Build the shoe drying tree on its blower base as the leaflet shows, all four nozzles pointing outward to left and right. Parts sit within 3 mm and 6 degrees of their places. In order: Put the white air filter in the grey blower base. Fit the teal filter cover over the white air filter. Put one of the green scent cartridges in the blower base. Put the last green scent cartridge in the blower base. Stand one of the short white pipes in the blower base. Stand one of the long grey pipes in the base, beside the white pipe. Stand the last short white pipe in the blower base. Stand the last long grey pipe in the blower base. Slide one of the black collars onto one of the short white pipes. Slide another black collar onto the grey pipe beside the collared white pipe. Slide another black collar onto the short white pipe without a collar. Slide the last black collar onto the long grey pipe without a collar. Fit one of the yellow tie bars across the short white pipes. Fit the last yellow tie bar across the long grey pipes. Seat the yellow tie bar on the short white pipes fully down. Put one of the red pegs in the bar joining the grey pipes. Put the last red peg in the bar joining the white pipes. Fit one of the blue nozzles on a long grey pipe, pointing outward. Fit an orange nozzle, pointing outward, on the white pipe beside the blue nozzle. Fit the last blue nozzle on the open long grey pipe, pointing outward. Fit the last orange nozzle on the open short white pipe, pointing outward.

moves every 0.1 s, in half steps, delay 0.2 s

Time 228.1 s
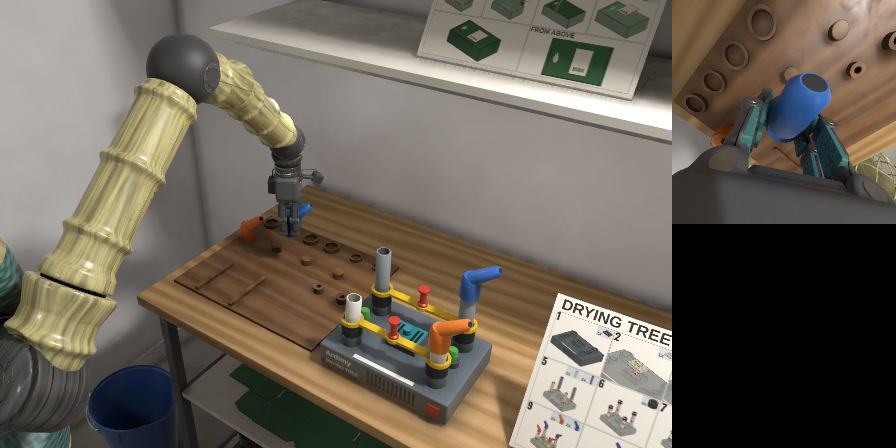C532 R475712584500600500508500400038e447581490

R554448438498426499500e572480414
R552450440499426502500
R554452438499428502500
R554454438500428500500
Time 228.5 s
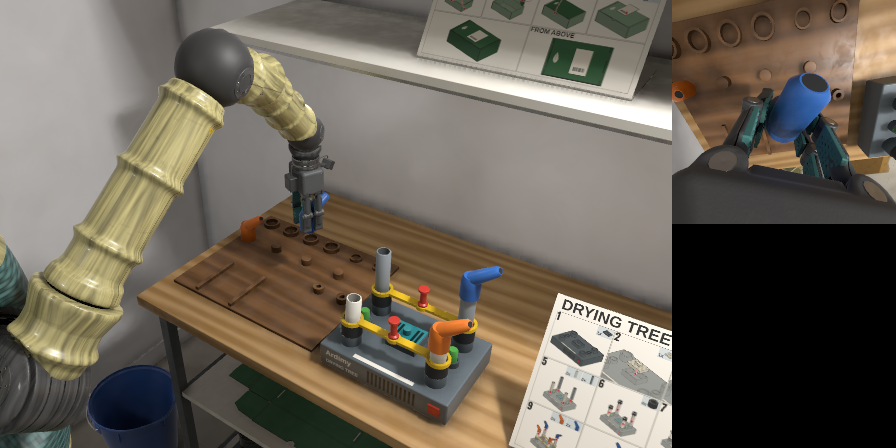C532 R487700570501600500560500420038e463576470

R554456438500426500500
R551456438498426499500
R552458440498428499500e560512412
R552460440500426500500
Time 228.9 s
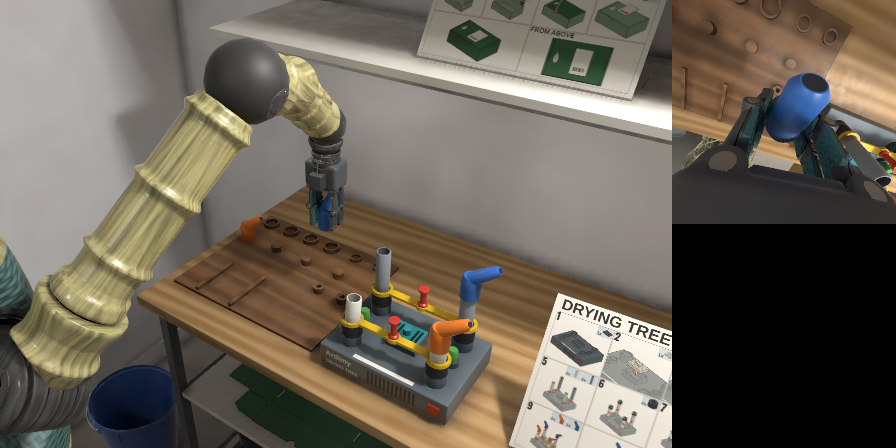C532 R499690556500600500593500464038e476576451

R554464438499426502500
R554466438500426500500
R552468440498426499500
R550472440498428499500e543532423
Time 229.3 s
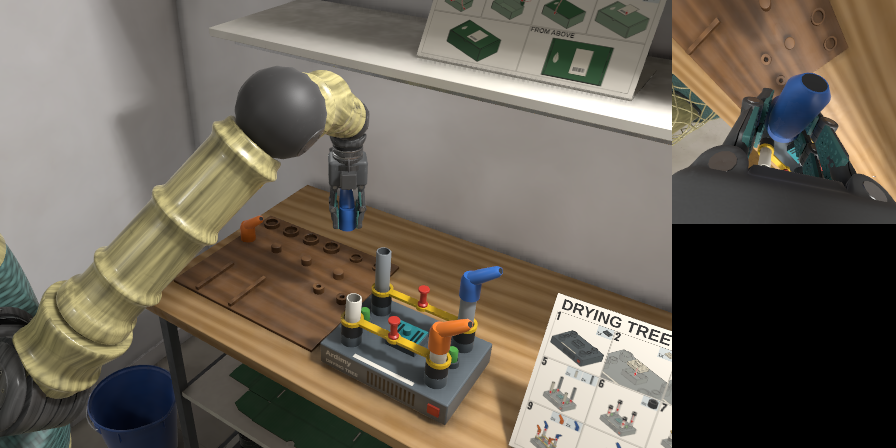C532 R510682543500600500598500518038e488580431

R547480446500434500500e540534429
R542490452500442500500e534532442
R534498461500452500500e525528456
R525510471498464499500e521524470
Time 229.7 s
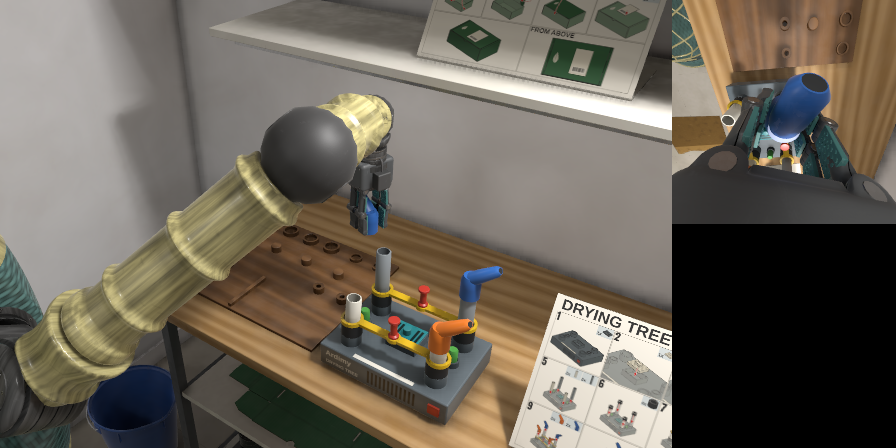C532 R521677530500600500576500565038e497587416

R516522482498476499500
R509528489500486500500
R501526496
R498514499
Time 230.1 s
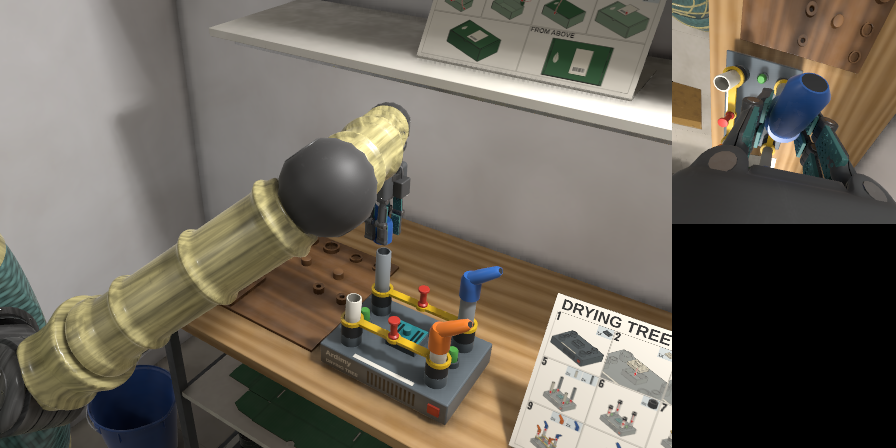C532 R526680524501600500558500581038e501592411

R497504500
hold
hold
hold
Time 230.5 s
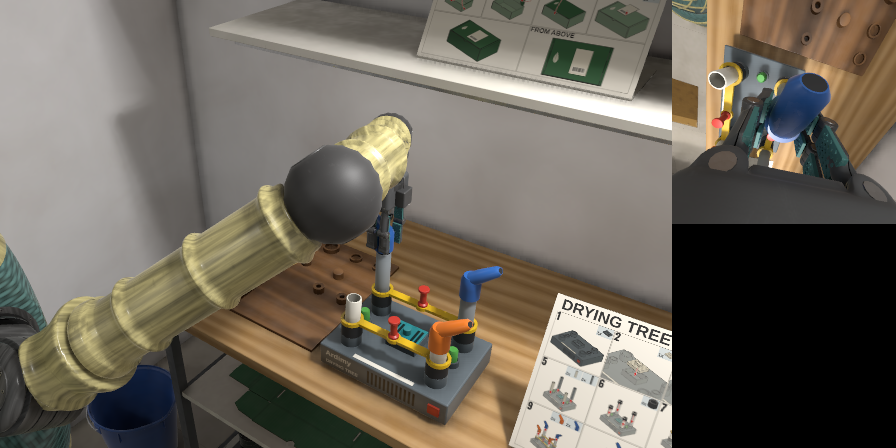C532 R527683524500600500557500582038e501593411

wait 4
R497498503
hold
hold
R498500499
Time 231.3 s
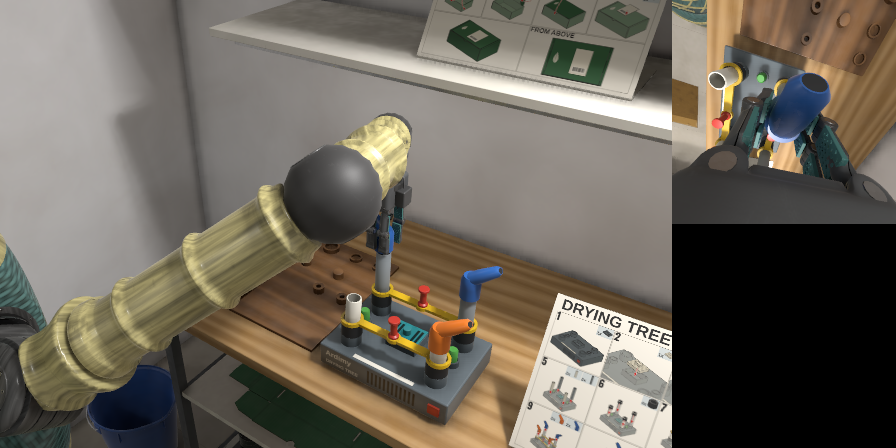C532 R526683524500600500557500582038e501592411

hold
R499502502
R500504503498498499500
R500508503
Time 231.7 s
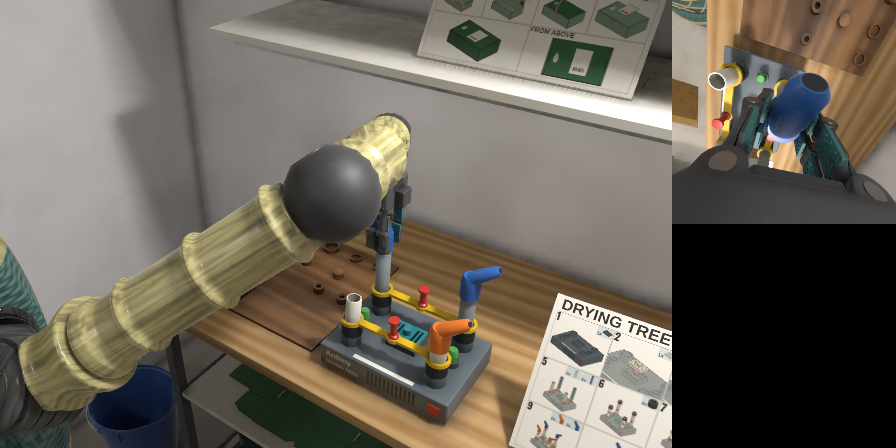C532 R526683524500600500557500582038e501593411

R499510502
R498512499
R498510499
R499510502
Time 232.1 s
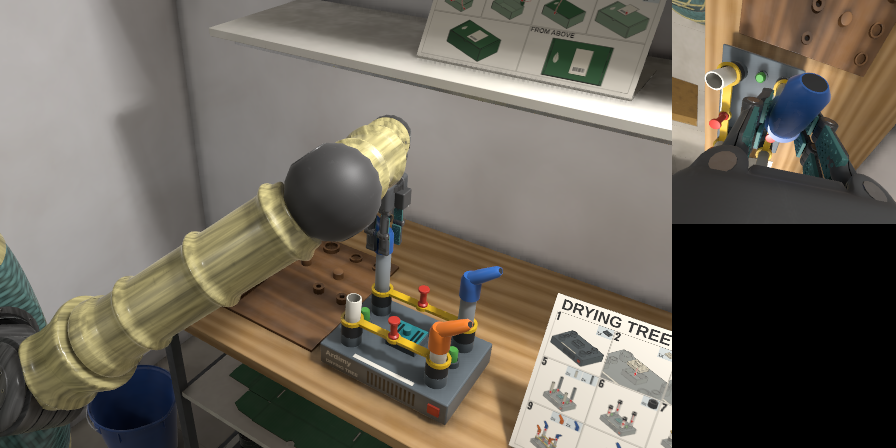C532 R527685525501600499556500583038e501593413

R499510502
R500510500
R498508499
R498508499
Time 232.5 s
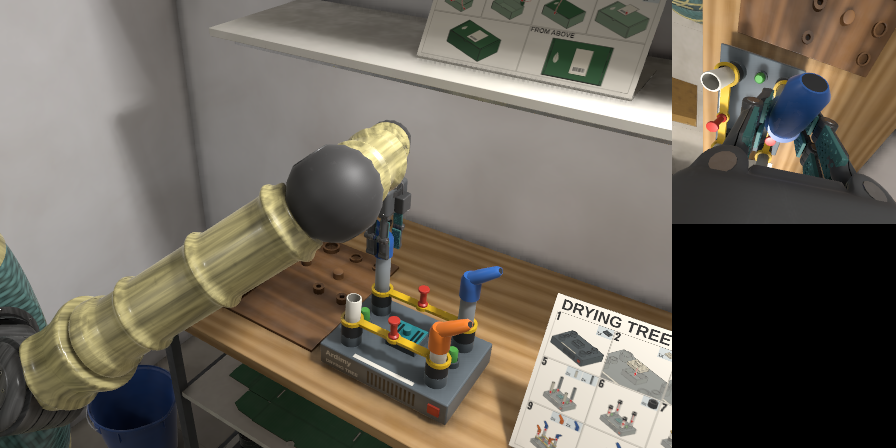C532 R527688525501600499556500583038e502594413

R500510500
R500510500
R498510499
R497508500
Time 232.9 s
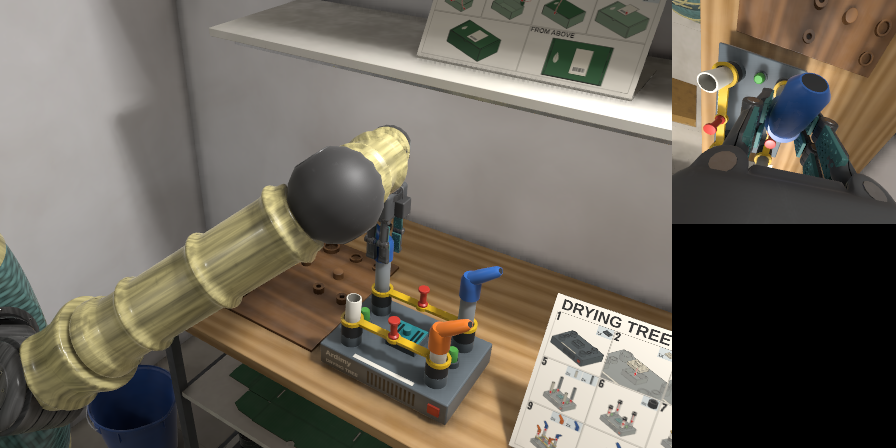C532 R527690524501600499556500583038e502594413

R499508502
R499506502e505508497
hold
R500504500
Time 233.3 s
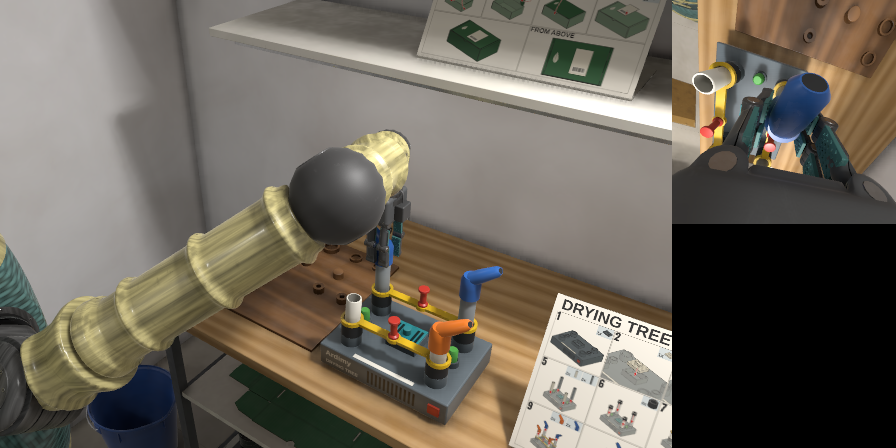C532 R527692524501600499556500583038e503595413

hold
hold
hold
R500500500
hold
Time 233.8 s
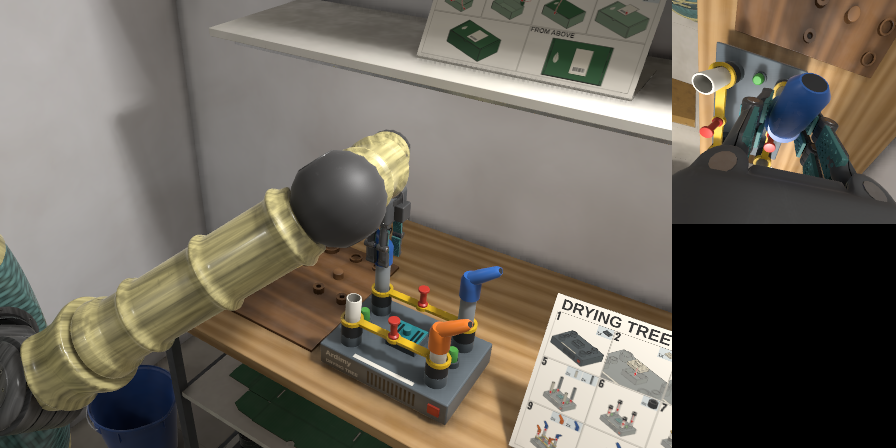C532 R527692524501600499556500583038e503595413

hold
hold
R499500502500500500524
hold
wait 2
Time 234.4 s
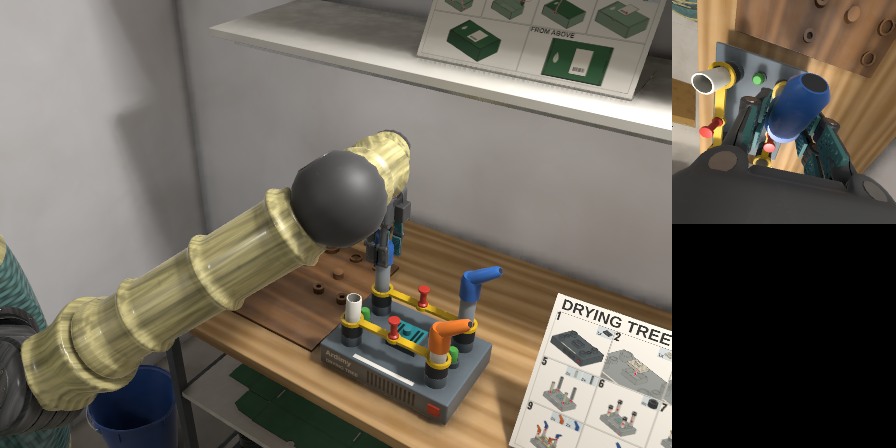C532 R527692525501600499556500583060e503595413

R498496499
R498488499
R498474499
R497452500
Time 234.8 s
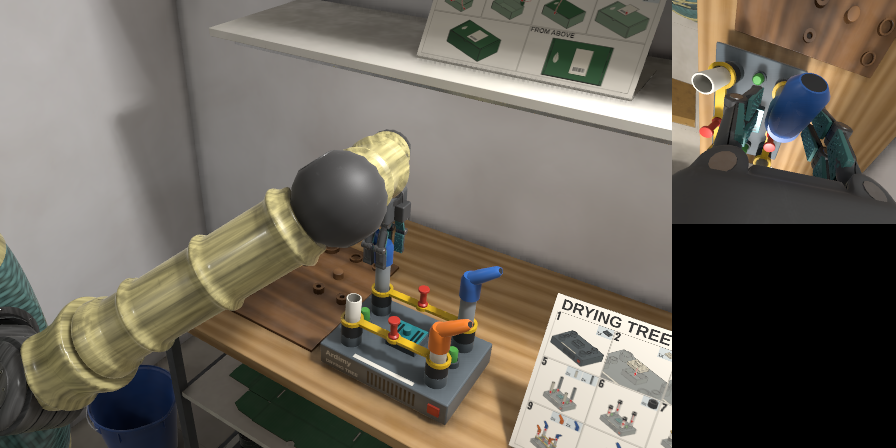C532 R527691524501600499556500583062e503595413

R497430500
R499416502e485478487
R496416502500502500500e485478490
R492428509500508500500e482474500
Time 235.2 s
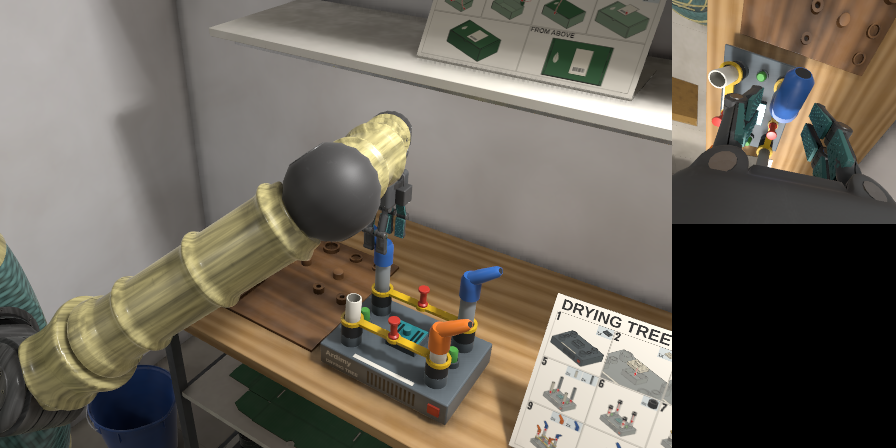C532 R527678524501600500556500583062e500591411

R480444520500518500500e477472514
R467460535500532500500e472468532
R455474546500544500500e467464548
R443488559498556499500e459460562
